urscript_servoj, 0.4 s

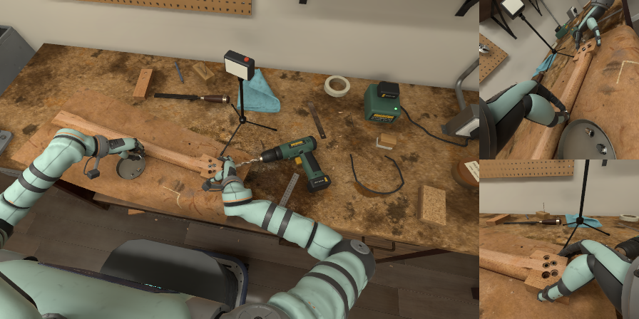R joints 37 45 -66 119 16 -61 139, 423 -39 27, 16 69 -71, 97 -22 1, 67, tips 13 -2 105, 18 78 106, 4 78 106. L joints 12 47 -14 121 79 -77 17, 408 208 60, 6 -12 -99, -74 66 -12, 0, tips 13 -31 104, 13 -49 106, 5 -37 60. Torso joints 334. Base. Camera 119 -211 750, 44 12 -89, 20 -98 -4
servoj([0.6397, 0.7918, -1.1599, 2.0700, 0.2849, -1.0662, 2.4245]) # right
rq_move(43) # right
set_thumb([0.013, -0.002, 0.105]) # right
set_index([0.018, 0.078, 0.106]) # right
set_middle([0.004, 0.078, 0.106]) # right
servoj([0.2024, 0.8143, -0.2520, 2.1189, 1.3743, -1.3405, 0.3024]) # left
rq_move(255) # left
set_thumb([0.013, -0.031, 0.104]) # left
set_index([0.013, -0.049, 0.106]) # left
set_middle([0.005, -0.037, 0.060]) # left
set_torso([0.334])
set_base([0.000, 0.000, 0.0000])

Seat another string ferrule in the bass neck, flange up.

servoj([0.6395, 0.7915, -1.1609, 2.0663, 0.2870, -1.0624, 2.4243]) # right
rq_move(91) # right
set_thumb([0.016, 0.023, 0.105]) # right
set_index([0.016, 0.059, 0.106]) # right
set_middle([0.003, 0.068, 0.106]) # right
servoj([0.2132, 0.7290, -0.3011, 2.1622, 1.2550, -1.2687, 0.0645]) # left
set_thumb([0.013, -0.033, 0.104]) # left
set_index([0.013, -0.048, 0.105]) # left
set_middle([0.005, -0.037, 0.061]) # left
set_base([0.000, 0.000, -0.0001])
